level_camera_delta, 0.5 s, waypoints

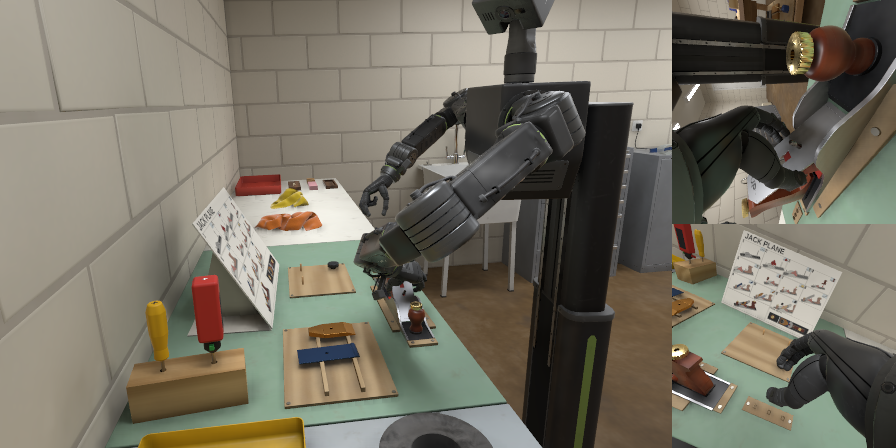R 109 328 1294, 2 93 -37, -100 0 -6, 32, tips 12 17 104, 20 62 105, 5 62 106, -8 34 56, -18 34 49. L 150 444 1004, -8 71 70, -99 0 -11, 50, tips 13 -6 104, 21 -68 105, 5 -68 106, -9 -36 47, -18 -35 42. Base. Camera 1357, -1 27 96, 100 3 0

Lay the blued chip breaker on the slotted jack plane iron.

R500500500500500500501t499500500i500500500m500500500r500500500l500500499 L502476485500500500513t499505500i500492500m500492500r500501504l500501504 B500500500
